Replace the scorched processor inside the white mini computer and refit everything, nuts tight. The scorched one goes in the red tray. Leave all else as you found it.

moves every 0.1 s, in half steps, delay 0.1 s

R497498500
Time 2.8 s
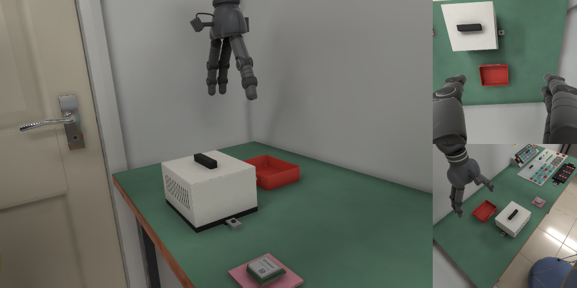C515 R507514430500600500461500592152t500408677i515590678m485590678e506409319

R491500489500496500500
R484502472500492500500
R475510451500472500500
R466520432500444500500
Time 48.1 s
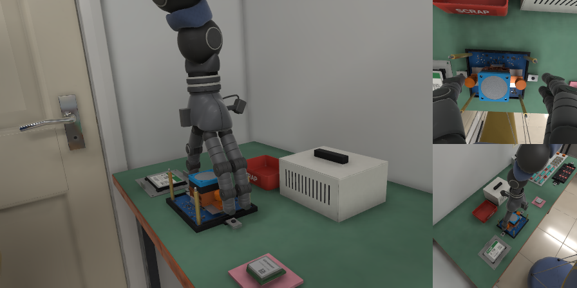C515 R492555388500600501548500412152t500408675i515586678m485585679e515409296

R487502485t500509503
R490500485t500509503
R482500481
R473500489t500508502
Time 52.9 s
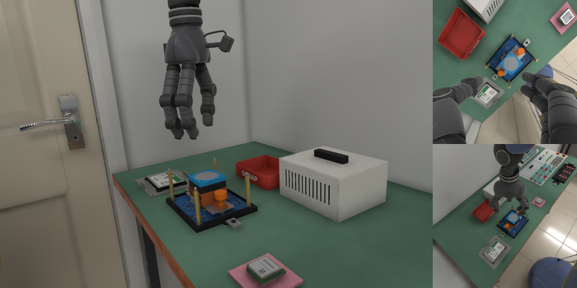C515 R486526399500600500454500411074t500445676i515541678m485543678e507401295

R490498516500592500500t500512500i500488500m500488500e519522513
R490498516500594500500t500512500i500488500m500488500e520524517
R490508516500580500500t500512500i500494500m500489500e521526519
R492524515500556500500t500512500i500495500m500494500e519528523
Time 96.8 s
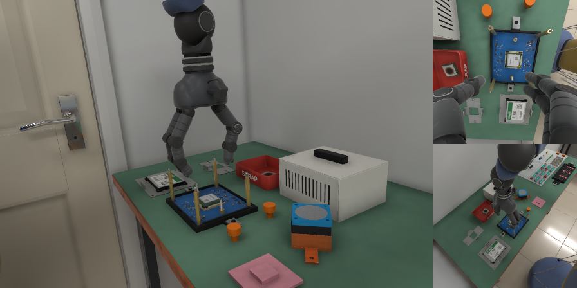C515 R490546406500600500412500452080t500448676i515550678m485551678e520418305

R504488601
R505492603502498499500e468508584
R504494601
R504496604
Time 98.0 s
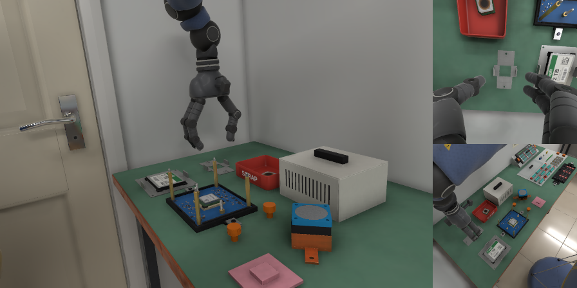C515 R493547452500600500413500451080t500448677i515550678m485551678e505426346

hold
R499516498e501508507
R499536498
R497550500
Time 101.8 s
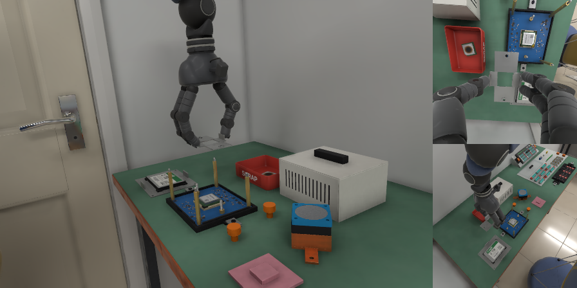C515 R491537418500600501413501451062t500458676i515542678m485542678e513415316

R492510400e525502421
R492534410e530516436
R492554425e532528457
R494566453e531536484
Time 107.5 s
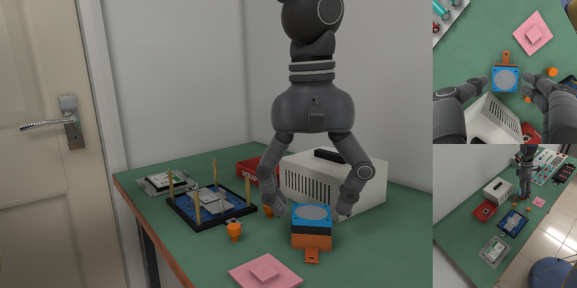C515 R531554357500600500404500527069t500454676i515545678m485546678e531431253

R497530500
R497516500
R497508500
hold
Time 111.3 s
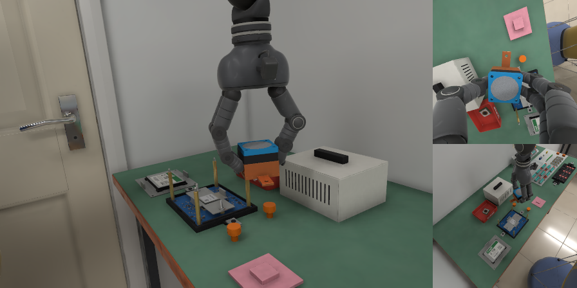C515 R511537374500600499401500484049t500464676i515536678m485535678e523417270

R420520567501462502500e497502583
R431536561501466502500e501512580
R451552544501476502500e510526565
R469558526501486502500e517534546
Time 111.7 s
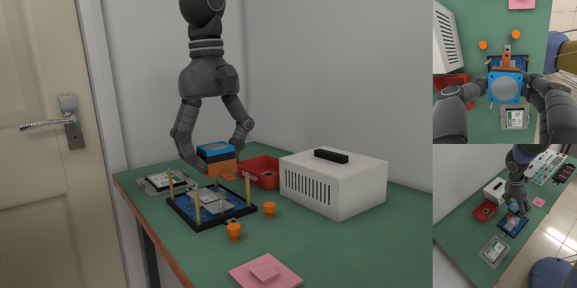C515 R494542389500600499410500456049t500464676i515536678m485535678e521416290

R486538509
R496514501
hold
hold
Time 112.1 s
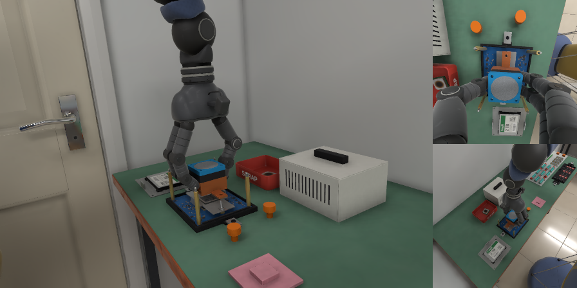C515 R490551392500600500413500451049t500464676i515536678m485535678e523420297

hold
hold
hold
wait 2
R497498500
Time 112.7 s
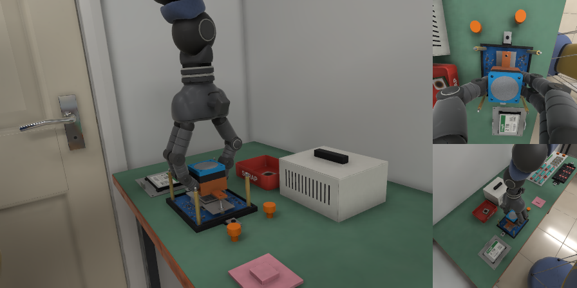C515 R490551392500600500413500451049t500464676i515536678m485535678e524421297

hold
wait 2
R497498503
R497500503
R498504501
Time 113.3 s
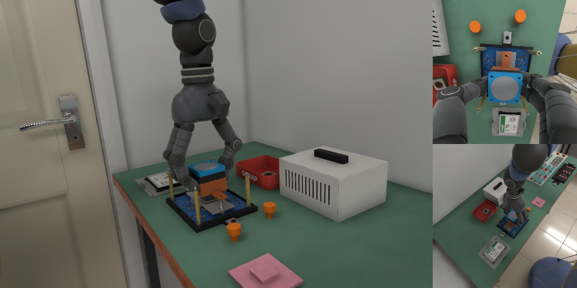C515 R490551392500600500413500451049t500464676i515536678m485535678e524421297

R497508500
R497512500
R497514503
R497514503
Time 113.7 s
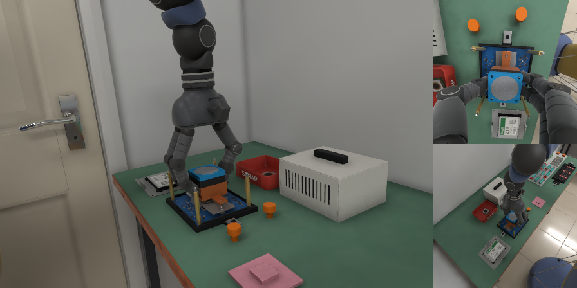C515 R490554392500600500413500451049t500464676i515536678m485535678e525422298

R497510500
hold
R497500500
hold
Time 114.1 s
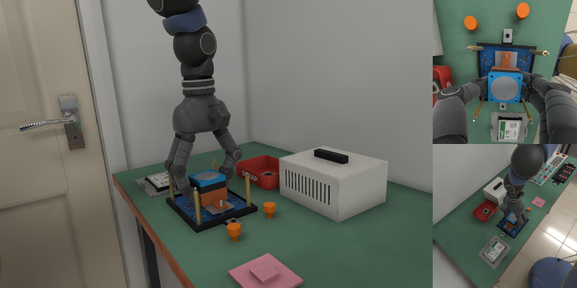C515 R490556392500600500413499451049t500464676i515536678m485535678e526424299

hold
Rt500518495i500486497m500486497
Rt500499500i500499500m500499500
R498498501t500499500i500501500m500501500
Rt500498500i500503500m500503500
R498498501t500497500i500504500m500504500
R498492501t500493500i500507500m500507500
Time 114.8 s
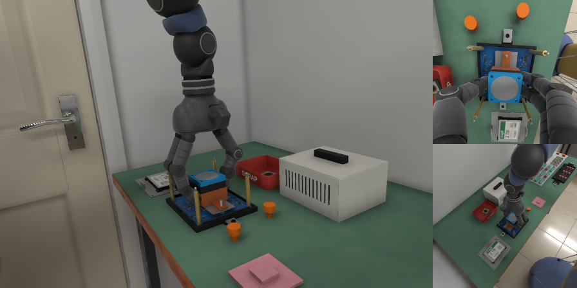C515 R490556392499600500413499451055t500461676i515538678m485538678e526424299

R497478500
R497462500e487476485
R500442500500498500500
R507430496500490500500
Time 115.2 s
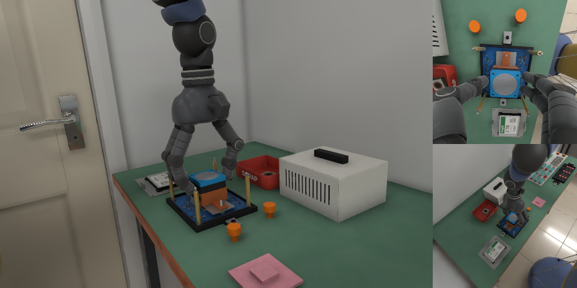C515 R490550392500600500413500451067t500455676i515544678m485544678e524421297

R536448480500468500500
R565478466500444500500e492480447
R579502463500432500500e487476453
R576514463500428500500e494488461
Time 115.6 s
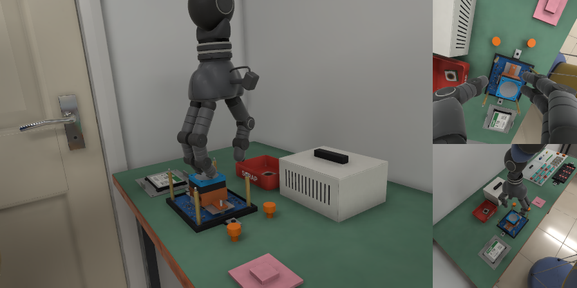C515 R501542387499600500432500426068t500454676i515544678m485544678e521414287

R570520465499436498500e505502465
R564520467500450497500e508510470
R546514477500466497500e508508478
R518508490e505506491
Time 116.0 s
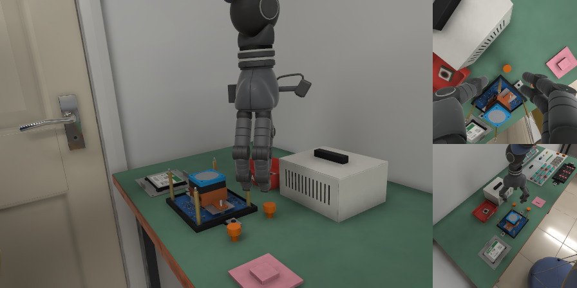C515 R516547379499600500470500404068t500454676i515544678m485544678e521413279

hold
hold
hold
R497498500500500500500
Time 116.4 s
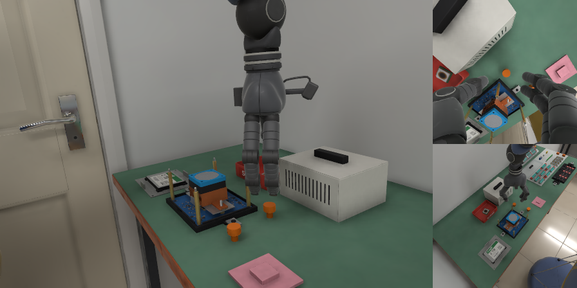C515 R518547378500600500473500404068t500454676i515544678m485544678e521414278

Rt500501500i500499500m500499500
R500508500t500509500i500491500m500491500
R501524502t500512500i500488500m500488500
R500538503t500512500i500488500m500488500
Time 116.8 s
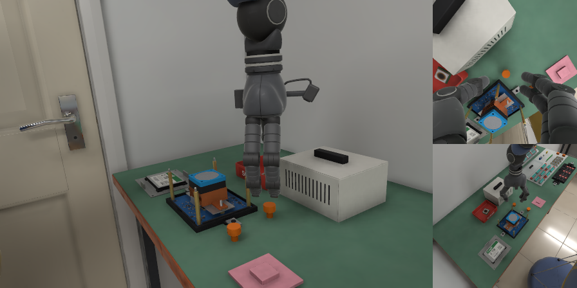C515 R518549378500600500473500404059t500459676i515540678m485540678e521414278

R498546501t500511500i500488500m500488500
R497542500t500504499i500496499m500497499
R496532501t500515496i500488497m500489497e513518510
R497518500t500503500i500498500m500498500
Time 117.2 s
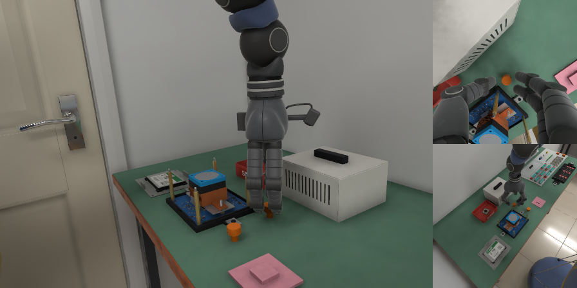C515 R518559378500600500473500404036t500470676i515529677m485529677e525420280

R497508500t500513497i500490498m500489498
Rt500495503i500502502m500502502
R498500501t500495502
hold
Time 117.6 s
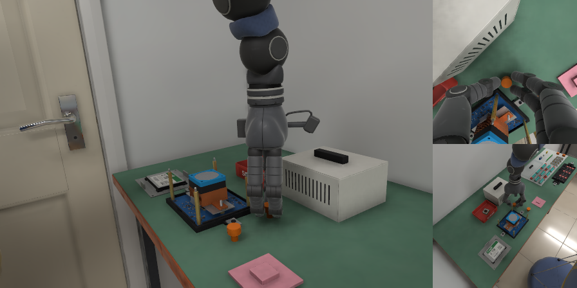C515 R518561378500600500473500404023t500477675i515523677m485523677e526421282

hold
Rt500501500i500499500m500499500
Rt500505500i500495500m500495500
R497496503
Rt500505500i500495500m500495500
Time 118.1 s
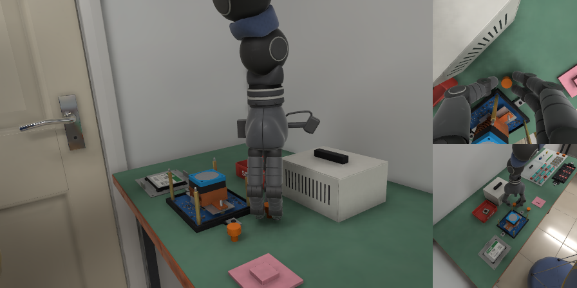C515 R518561378500600500473500404025t500476677i515523678m485524678e526421282

Rt500505500i500495500m500495500
Rt500505500i500495500m500495500
Rt500505500i500495500m500495500
Rt500505500i500494500m500495500
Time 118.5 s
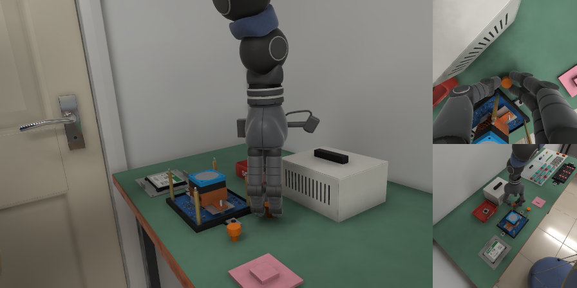C515 R518561378500600500473500404014t500481677i515517678m485518678e526421282

Rt500501499i500498499m500499499
Rt500506497i500495498m500495498
Rt500511495i500492496m500492496
Rt500514494i500490496m500490496
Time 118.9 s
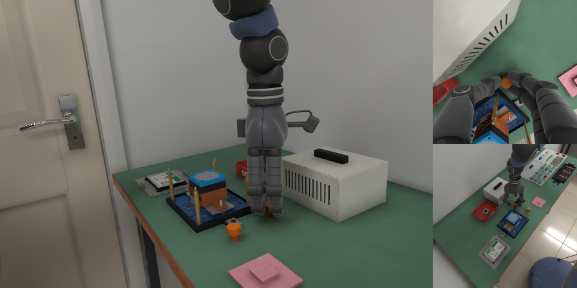C515 R518561378500600500473500404011t500483676i515516678m485516678e526421282

hold
Rt500512495
Ri500490496
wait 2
R496476501500504500500
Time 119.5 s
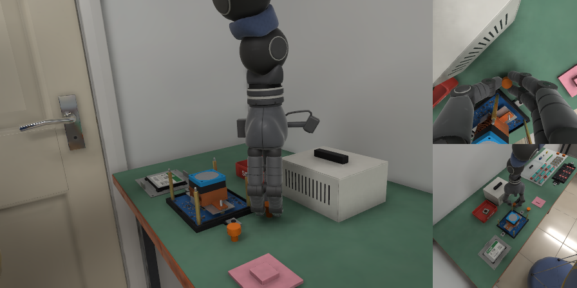C515 R518561378500600500473500404009t500484676i515515678m485516678e526421282

R491450502500510500500
R478424502500524500500
R465408505500538500500e469458482
R451404507500546500500
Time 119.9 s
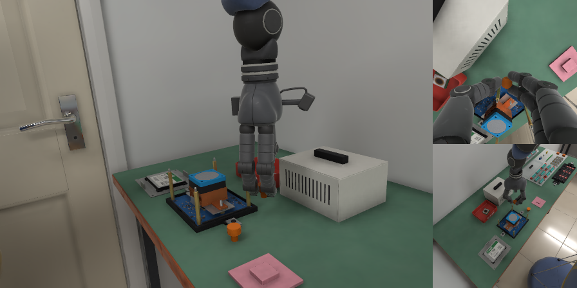C515 R515549379500600501460500408009t500484676i515515678m485516678e523417278

R442410509497546500500
R438422510498542501500
R438438510498538501500e476474499
R450476505498524501500e488488507
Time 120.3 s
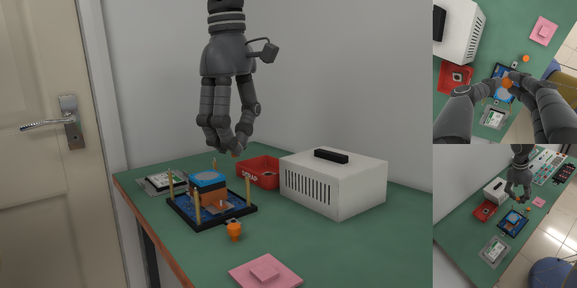C515 R503530380500600501432501427009t500484676i515515678m485516678e516408276

R468520506498510501500e510510515
R485562504e529534522
R494586502e539548528
R497586500e539548528
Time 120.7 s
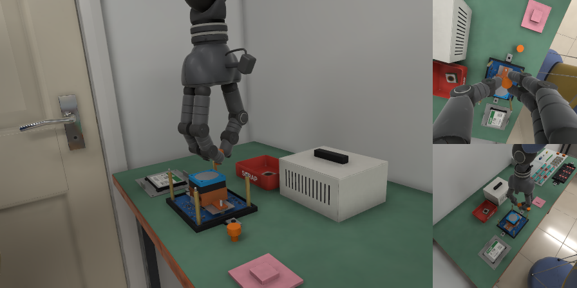C515 R497538381500600500426500433009t500484676i515515678m485516678e516409279

R496570501e532540523
R496542501502500499500
R497514500
R497502500
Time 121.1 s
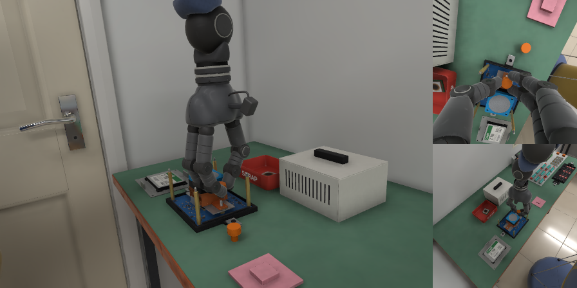C515 R497551381500600500426500433009t500484676i515515678m485516678e523417285

hold
hold
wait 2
R498500501
R498506501
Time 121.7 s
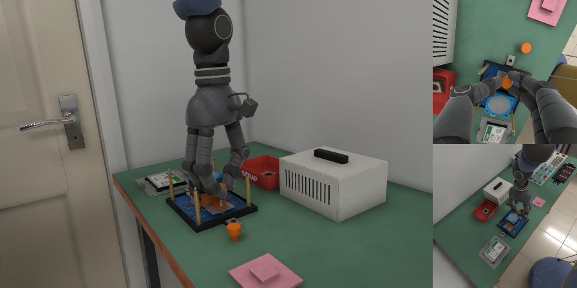C515 R497552381500600500426500433009t500484676i515515678m485516678e523417285

R497512503
R496514501
R497514500
R497508500
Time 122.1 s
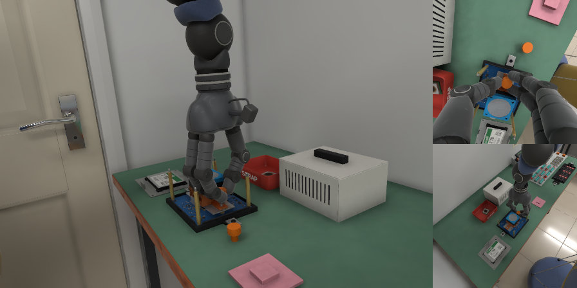C515 R497554381500600500426500433009t500484676i515515678m485516678e524419286

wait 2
Rt500509497i500493498m500493498
R498498501t500503499i500498499m500498499
Rt500499500i500501500m500501500
R497496500t500498500i500502500m500502500
R497486500t500497500i500503500m500503500
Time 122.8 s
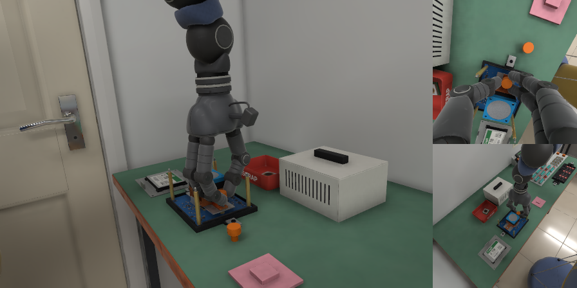C515 R497555381500600500426500433012t500482676i515516678m485517678e524419286

R498470501t500496500i500504500m500504500
R498444501t500492500i500508500m500508500e479470478
R497426497500504500500i500507500e472462469
R500436482500514500500m500504500e482474457
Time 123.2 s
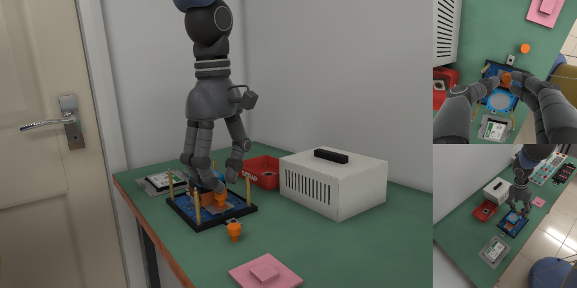C515 R497546381500600500426500433024t500476676i515522678m485523678e522416284

R506462464500528500500i500503500e496490449
R513498444498542501500e510510440
R515524430498548501500
R513534434500542500500
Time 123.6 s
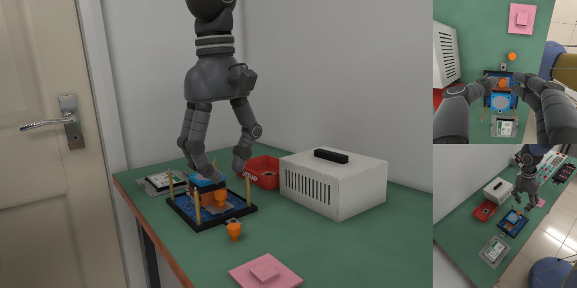C515 R500541371500600500411500454030t500473676i515526678m485526678e520412272

R509530448499530498500
R503520469497516500500
R498508491
hold
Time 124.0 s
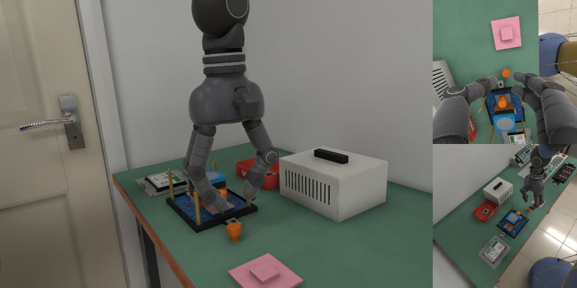C515 R502547361500600500404500471030t500473676i515526678m485526678e524418262

R498498501
hold
hold
R497514500
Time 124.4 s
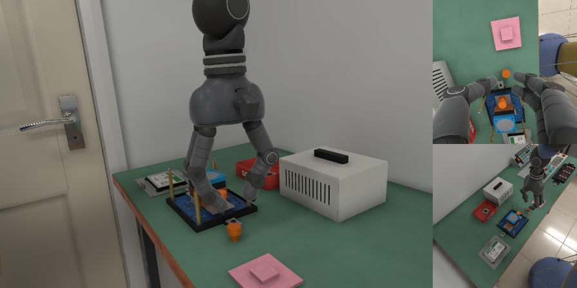C515 R502547361500600500404500471030t500473676i515526678m485526678e524418262

R497530500e514516507
R498542501e517522511
R498546501e522528513
R497540500e519528510
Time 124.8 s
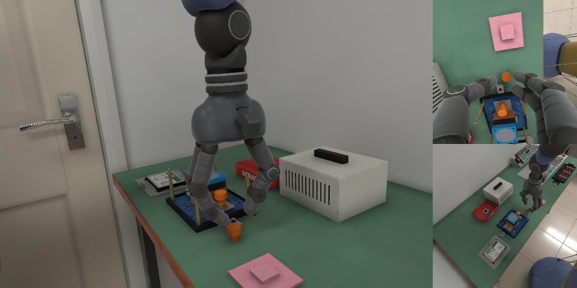C515 R502555361500600500404499471030t500473676i515526678m485526678e526421265

R497526500502502499500e514520504
R496514501
R496506501
R498502501
